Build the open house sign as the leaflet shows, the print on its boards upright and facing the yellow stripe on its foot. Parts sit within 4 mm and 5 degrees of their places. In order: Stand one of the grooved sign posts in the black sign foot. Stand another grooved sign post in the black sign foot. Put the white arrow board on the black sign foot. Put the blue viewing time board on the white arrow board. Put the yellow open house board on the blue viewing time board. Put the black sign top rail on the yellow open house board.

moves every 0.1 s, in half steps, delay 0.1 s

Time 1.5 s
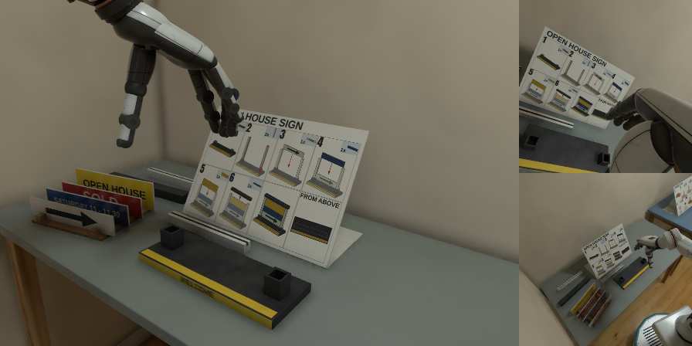C520 R467540411500600500581500559137t521485675i530648677m506649678r482650673l460647646e376481309

hold
B505502500
B517506500
R503500501 B532510500
B540513500
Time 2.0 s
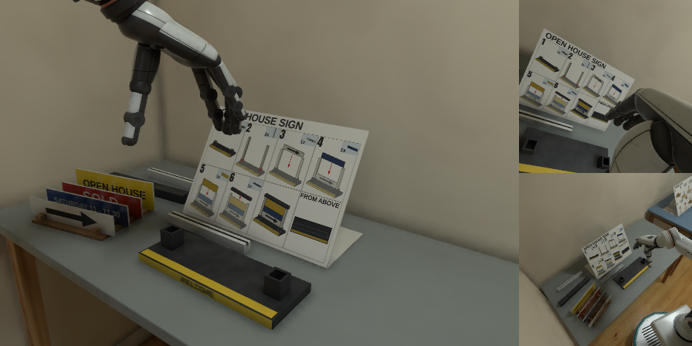C520 R469539415501600501581499559137t521484675i530648677m506649678r482650673l460647646e378481311

B540513500
B531510500
B516505500
hold
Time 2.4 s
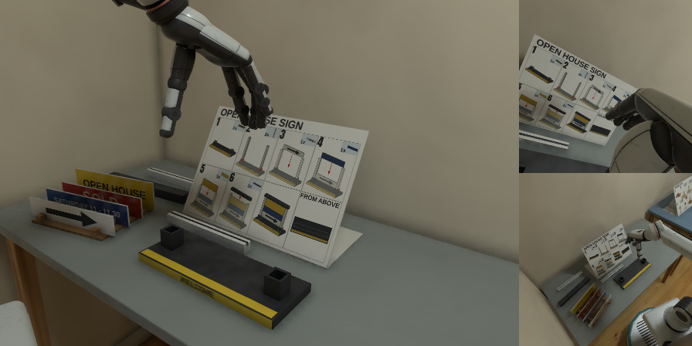C520 R480540429500600500581500559137t521484675i530649677m506649678r482650673l460647646e388481325

hold
hold
hold
hold
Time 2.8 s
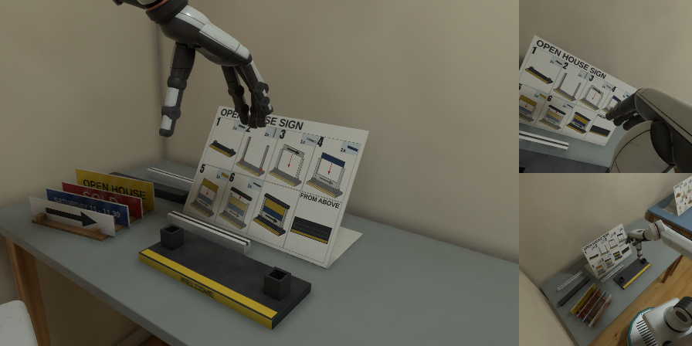C520 R479540428500600500581500559137t521484675i530649677m506649678r482650673l460647646e388481326

hold
R498520510498498501500t500501501i500499501m500498500r500498500l500499501
R496544524499494503500t500507501i500493501m500493500r500493500l500495503
R495568537497490503500t500512501i500488501m500488500r500488500l500492504
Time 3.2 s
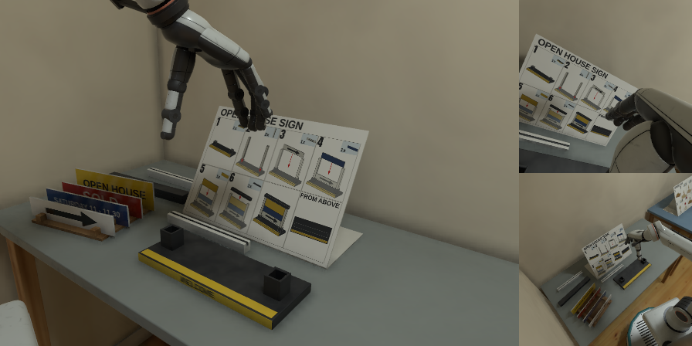C520 R479543430500600500580500560137t521486676i530647678m506648678r482648673l460646646e389481326

R494580545495488504500t500515501i500491500m500488500r500488500l501493504
R492590550495488504500t500513500i500495498m500488500r500488500l501493503
R490592551497488503500t500512500i500493499m500488500r500488500l500493503
R490592551498486505500t500513500i500489500m500488500r500488500l500491503
